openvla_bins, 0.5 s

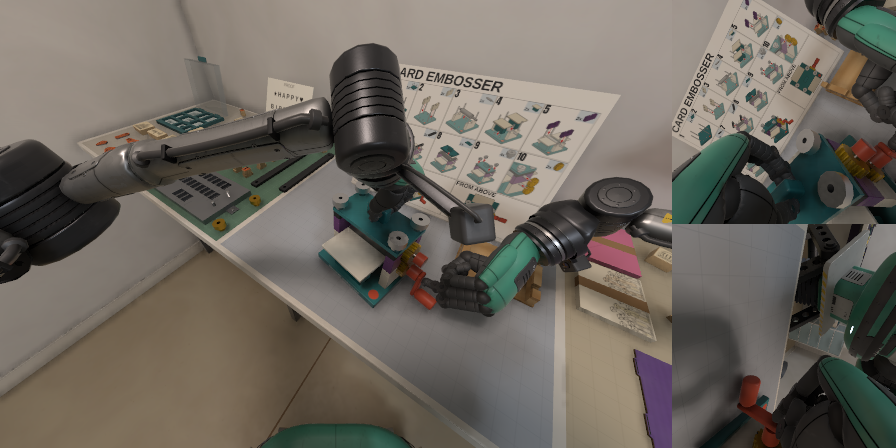R 149 91 357, -74 8 67, -35 81 -48, 0, tips 21 44 80, 17 48 125, 6 44 74, -10 40 66, -22 39 60. L 72 -20 365, -19 49 85, -74 50 -45, 10, tips 15 -34 123, 23 -58 123, 10 -58 125, -10 -42 56, -22 -41 52. Base. Head 0 32. Camera 386, 0 -69 -72

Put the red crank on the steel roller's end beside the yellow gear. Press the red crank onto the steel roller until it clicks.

122 123 132 128 128 128 0 128 128 128 128 128 128 128 128 128 128 128 128 128 128 128 128 128 128 128 128 128 0 128 128 128 128 128 128 128 128 128 128 128 128 128 128 128 128 128 128 128 128
